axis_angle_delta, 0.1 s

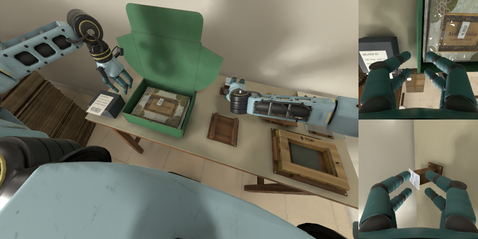R 626 -103 96, 87 0 -50, -50 0 -87, 25, tips 19 -21 131, 19 21 131, -19 21 131, -19 -21 131. L 397 368 167, 0 -6 -100, -1 -100 6, 25, tips 19 20 131, 19 -21 131, -19 -21 131, -19 20 131. Base. Camera 117 22 543, 48 15 -87, 31 -95 0

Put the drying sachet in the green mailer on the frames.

right position: 1.2 0.0 -1.0; gripper: 2.5; thumb: 0.0 0.0 0.1; index: 0.0 0.0 0.0; middle: 0.0 0.0 0.0; ring: 0.0 0.0 0.0
left position: 0.0 0.0 0.0; gripper: 2.5; thumb: 0.0 0.1 0.0; index: 0.0 0.0 0.0; middle: 0.0 0.0 0.0; ring: 0.0 0.0 0.0
base: 0.0 0.0 0.0
